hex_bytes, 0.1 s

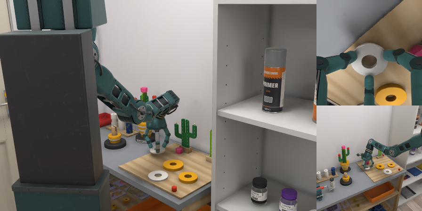R -27 674 1530, 0 100 1, 89 0 -45, 52, tips 0 -32 152, 31 18 152, -30 18 152. Base. Camera 724, -1 30 95, 100 3 0

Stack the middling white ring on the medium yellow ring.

7E76F47828008028A0BEB800800800800800800800800800800800800
